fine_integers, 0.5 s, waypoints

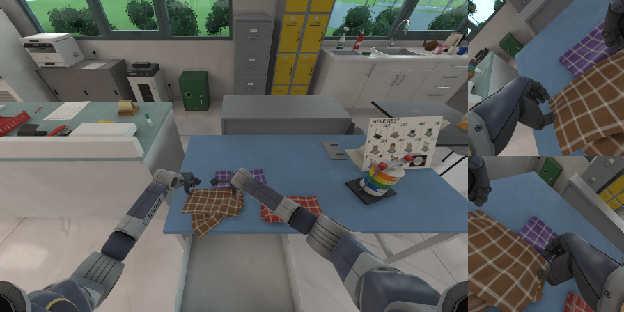R 595 5 871, -3 5 -100, 100 8 -3, 29, tips 15 25 124, 21 69 125, 4 69 126, -13 70 122, -28 72 109. L 597 209 871, -3 -5 -100, -100 9 3, 30, tips 15 -24 124, 21 -70 125, 4 -69 125, -13 -70 121, -27 -72 109. Base. Head 0 44. Camera 116 1 1563, 72 0 -70, 0 -100 0
59530,459,87073,-20889,-22702,-196,2943,1454,2462,12441,2088,6918,12532,372,6893,12558,-1265,6951,12160,-2753,7154,10934,59715,20884,87075,20815,-22793,207,2999,1492,-2435,12424,2099,-6956,12510,377,-6913,12482,-1252,-6976,12148,-2745,-7164,10932,0,0,0,7,7691

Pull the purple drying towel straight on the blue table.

59530,459,88673,-20879,-22716,-251,2928,1467,2436,12444,2090,6908,12534,375,6900,12555,-1262,6928,12157,-2741,7077,10933,59715,20884,88675,20816,-22778,215,3036,1501,-2440,12423,2094,-6897,12504,379,-6921,12479,-1247,-6915,12142,-2758,-7119,10934,18,0,1,7,7731
